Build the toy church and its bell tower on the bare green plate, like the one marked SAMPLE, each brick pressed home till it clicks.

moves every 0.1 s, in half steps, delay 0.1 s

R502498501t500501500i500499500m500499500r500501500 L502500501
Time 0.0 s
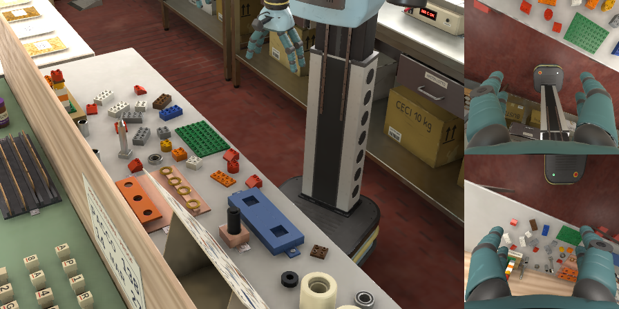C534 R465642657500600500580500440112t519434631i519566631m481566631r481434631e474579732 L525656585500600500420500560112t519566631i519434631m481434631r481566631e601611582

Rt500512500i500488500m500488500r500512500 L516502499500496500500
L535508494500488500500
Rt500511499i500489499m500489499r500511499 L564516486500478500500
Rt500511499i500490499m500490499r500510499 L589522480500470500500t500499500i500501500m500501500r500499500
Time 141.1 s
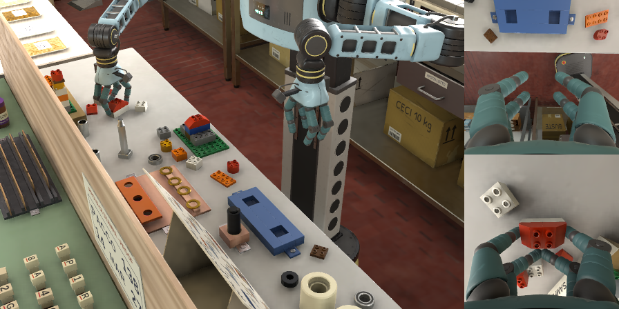C534 R407715636500600500442500419057t518466630i519538631m481505623r481494624e432648708 L540674528500600500450500586039t519528631i519472631m481472631r481528631e614628543

R535448487498508499500t501518497i500472494m500507504r500492504
R564450476498516499500t500515498i500477496m500511504r500489504
R588462465500520500500t500513499i500480497m500512504r500488504
R599476461500522500500t500512499i500481498m500510503r500490503
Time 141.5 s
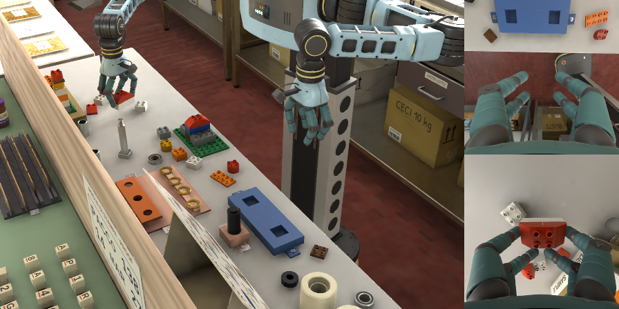C534 R417707632499600500436499423058t519465631i519539631m481515628r481484628e431647708 L540674528500600500450500586039t519528631i519472631m481472631r481528631e614628543

R606490456500522500500t500514498i500479497m500504501r500496501
R607496457501522498500t500518497i500473495m500495498r500505498
R607498457501522498500t500520496i500468493m500490496r500510496
R606498458498522499500t500521496m500490497r500510497
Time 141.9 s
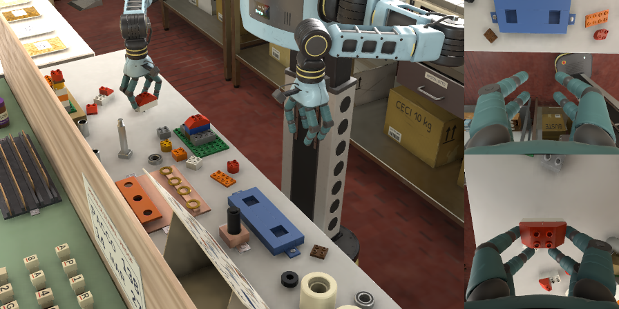C534 R436706624499600500426500433058t519465631i519539631m481515627r481484628e430651700 L540674528500600500450500586039t519528631i519472631m481472631r481528631e614628543

R607500457498522499500t500519496i500469493m500495498r500505498
R606500458498522499500t500518497i500472495m500501501r500499501
R596500461500522497500t500515497i500475495m500506502r500494502
R584502467498518499500t500514498i500478497m500508503r500492503
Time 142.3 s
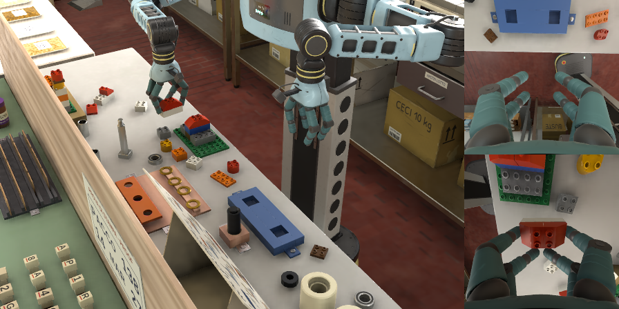C534 R455706616499600500417499444058t519465631i519539631m481512627r481487627e431657689 L540674528500600500450500586039t519528631i519472631m481472631r481528631e614628543

R562504475500512500500t500513498i500479497m500508502r500492502
R545506484500508500500m500504501r500496501
R523504493t500514498i501476496m500499500r500500499
Rt500517497i501471494m500494498r500506498
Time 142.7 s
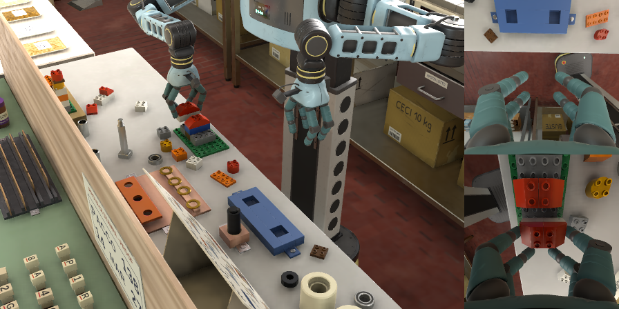C534 R464707612499600500414499450058t519465631i519539631m481518628r481481629e433661681 L540674528500600500450500586039t519528631i519472631m481472631r481528631e614628543

Rt500519496i501469493m500492497r500508497
R500498503498500499500i501470493m500495498r500506498
Rt500518497i501472494m500499500r500501500
Rt500515498i501474496m500503502r500496502
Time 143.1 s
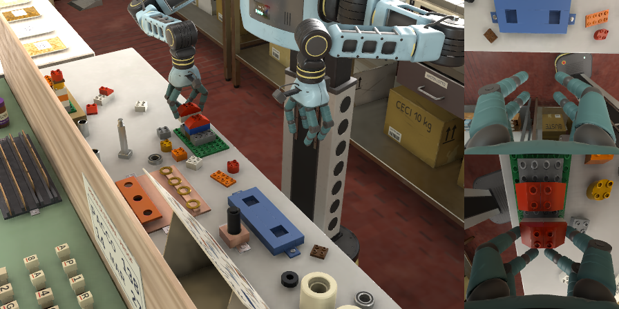C534 R465706612500600500414500450057t519466631i519539631m481512626r481488626e433661681 L540674528500600500450500586039t519528631i519472631m481472631r481528631e614628543

Rt500514498i501476496m500505502r500495502
R500500503i501477496m500505502r500495502
Rt500514498i501478497m500504501
Ri501477496m500502500
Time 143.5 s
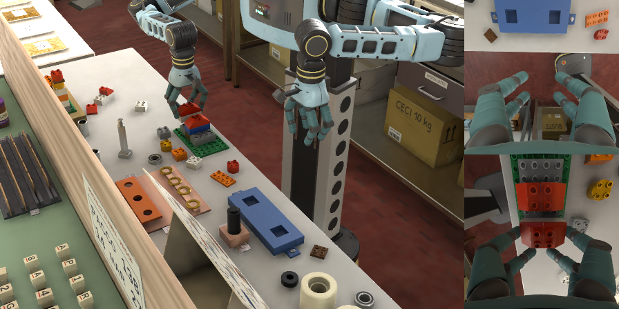C534 R465707612500600500414500450058t519465631i519539631m481517628r481482629e433661681 L540674528500600500450500586039t519528631i519472631m481472631r481528631e614628543

R502500501t500515498i501476496m500499500r500501500
R506504495502500501500i501475495m500498499r500502499
R513508487504500501500t500516497i501474495m500497499r500503499
R513510487i501474495r500502499
R510510490i501475496m500499500
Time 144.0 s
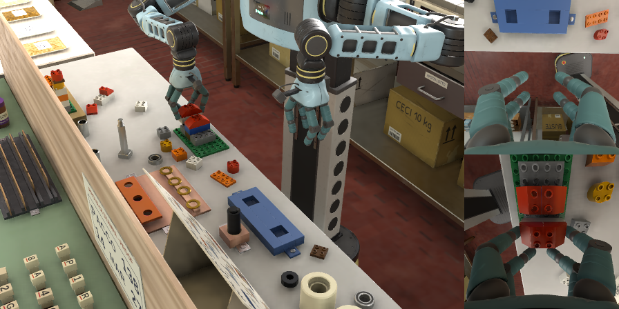C534 R466708611499600501414500450058t519465631i519539631m481515628r481484628e434662678 L540674528500600500450500586039t519528631i519472631m481472631r481528631e614628543

R505508496t500515498i501475496m500501500r500499500
R504506501i501476496
R502506501i501476496r500498501
R502506501i501476496
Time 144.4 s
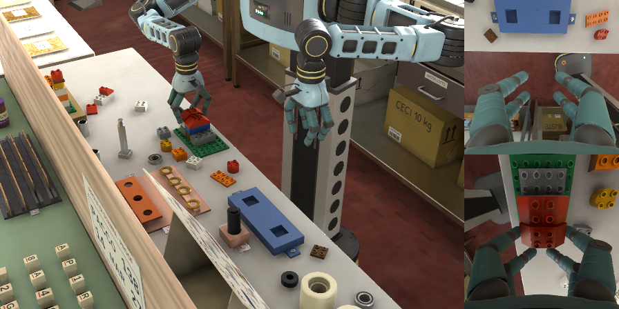C534 R467709610499600502414500450058t519465631i519539631m481515628r481484628e434663677 L540674528500600500450500586039t519528631i519472631m481472631r481528631e614628543

R500508503i502475495r500500499
R500514503i502475495r500501499
R500518503i502475495m500499500
R502522501t500516497i502474496r500501500
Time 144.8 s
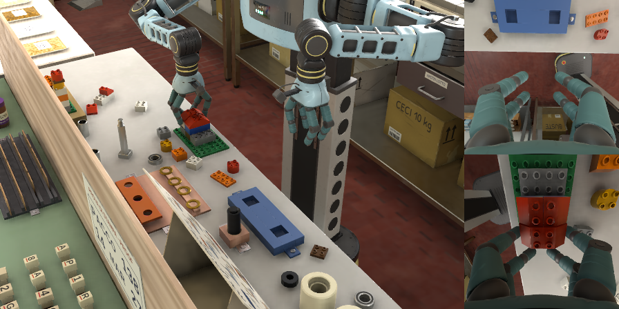C534 R467710609499600501414500450058t519465631i519539631m481516628r481484628e434663677 L540674528500600500450500586039t519528631i519472631m481472631r481528631e614628543

R500524503i502474496
R499520504i502474496
Rt500515498i502475496
Ri502475496m500501500r500499500
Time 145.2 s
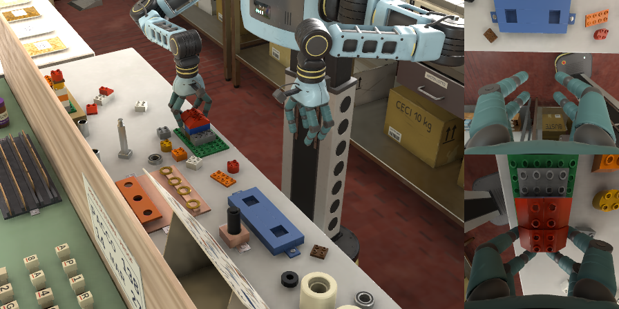C534 R467712609500600500414500450058t519466631i519539631m481515628r481484628e435663678 L540674528500600500450500586039t519528631i519472631m481472631r481528631e614628543

Ri502476496
Rt500514498i502476497r500498501
Ri502476496
Rt500515498i502475496r500500501
Ri502475496r500501500
Ri502475496
Ri502475496
Rt500514498i502476497r500499500
Ri502476497
Ri502476497
Rt500512499i502480498
R499508504t500505500i501491500
R499504504t500499500i500501500m500501500
R500500503t500497500i500503500m500503500r500497500
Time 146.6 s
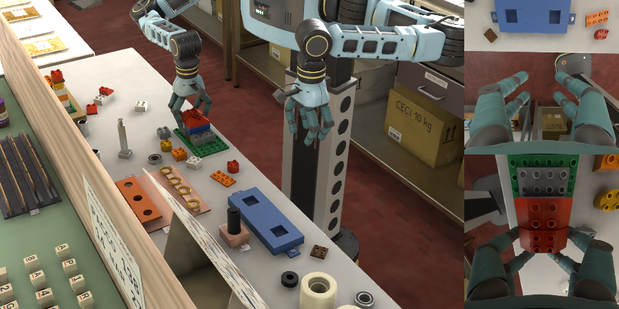C534 R467712609500600501414500450060t519464631i519540631m481516628r481482628e435664678 L540674528500600500450500586039t519528631i519472631m481472631r481528631e614628543

R500494503t500496500i500504500m500505500r500495500
R500492503t500488500i500512500m500522503r500478502
R500490503t500490500i500508500m500523503r500478502
R500480503t500497500i500502500m500520502r500482502
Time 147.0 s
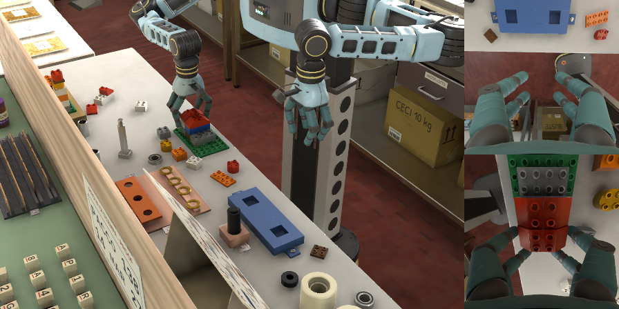C534 R467711609499600502414500450079t519454631i519549631m481532630r481467630e434663677 L540674528500600500450500586039t519528631i519472631m481472631r481528631e614628543

R500468503502500501500i500495500r500490501
R500456500506500505500m500506500e491474475
R500452500514500508500t500504500m500496500r500504500e488460457
R500462497521500512500t500512500i500488500m500487500r500511500e491454440
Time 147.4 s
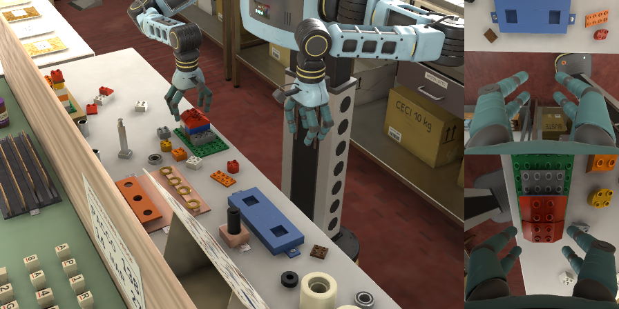C534 R467704609497600505414500450072t519456631i519545631m481542631r481458631e433659673 L540674528500600500450500586039t519528631i519472631m481472631r481528631e614627543

R501478496526500515500t500512500i500488500r500511500e498460435
R500490497520500513500t500511500i500488500m500495500r500505500e502470448
Rt500505500i500495500m500496500r500505500
R500498503503500502500t500503500i500495500m500498500
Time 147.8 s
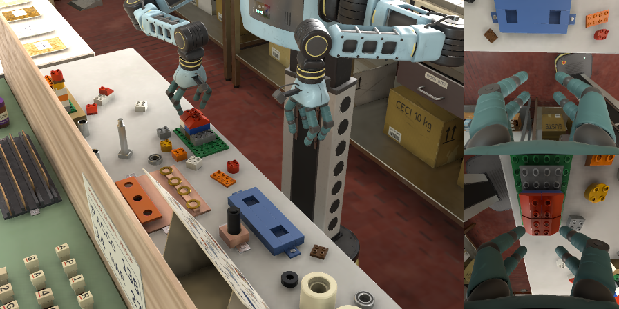C534 R467701609489598518414500450047t519470631i519533631m481531631r481468631e433653664 L540674527500600500450500586039t519528631i519472631m481472631r481528631e614627543

Rt500504499i500494499m500493499r500507499
Rt500502500i500498500m500498500r500503500
R499500502t500505499i500492499m500492499r500508498
Rt500500501i500498500m500500501r500501500
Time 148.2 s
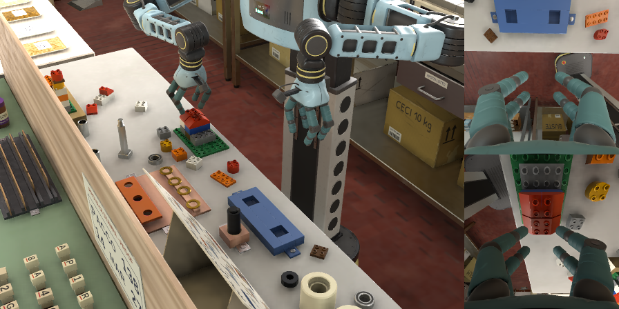C534 R467701609489598518414500450039t519473631i519528631m481526631r481473631e433653664 L540674528500600500450500586039t519528631i519472631m481472631r481528631e614627543

Ri500499500r500499500
R500504503
R499510504e497494500
R499516504m500501500e497488498
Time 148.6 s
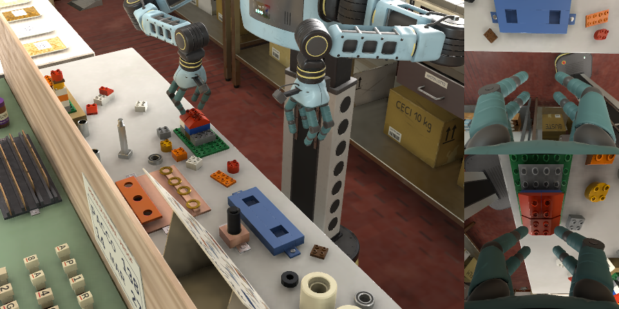C534 R467702609489598518414500450039t519472632i519527631m481527631r481473631e433653664 L540674528500600500450500586039t519528631i519472631m481472631r481528631e614627543

R500520503e496488499
R500524503e497488498
R500528503t500500499e497488498
R499532504e498490496
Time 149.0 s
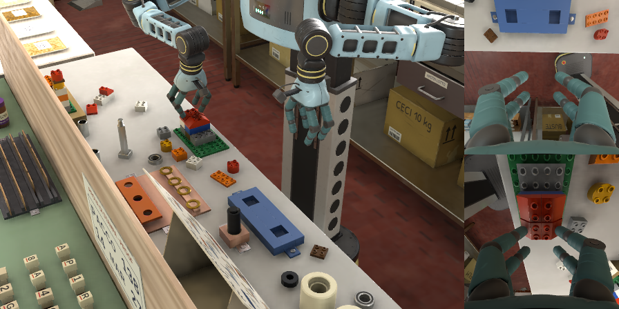C534 R467704609489598518414500450042t518471631i519529631m481527631r481473631e432651664 L540674528500600500450500586039t519528631i519472631m481472631r481528631e614627543

R498528503t500502500
R498522503i500497501
R498520503503500500500t501503501i500496501
R498508503
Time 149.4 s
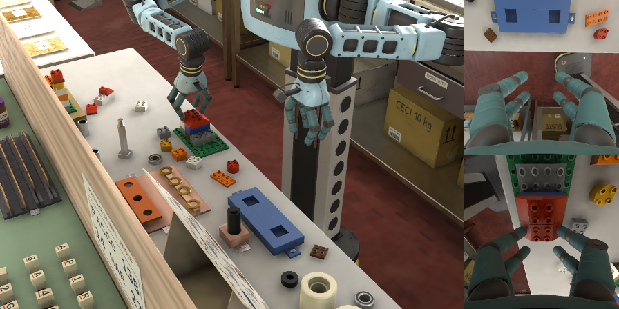C534 R467706609490598517414499450044t518471630i519530630m481527631r481473631e431649664 L540674528500600500450500586039t519528631i519472631m481472631r481528631e614627543

R498494503t501504501i500495502
R499484502
R500476503i500495501e498482493
R502478504t500504500e496480495
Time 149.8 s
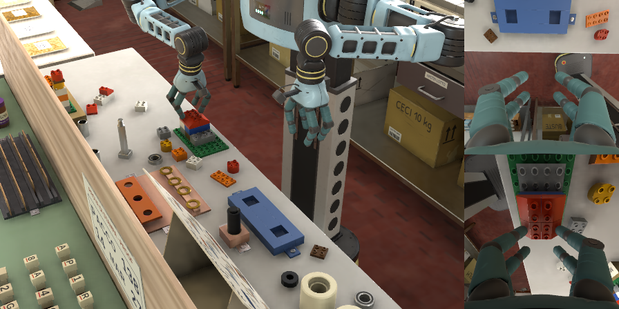C534 R466704609490598518414500450037t519473632i519527632m481527631r481473631e431647663 L540674527500600500450500586039t519528631i519472631m481472631r481528631e614628543

Rt500501500i500500499
Rt500499500i500502499
Rt500498499
Rt500498500
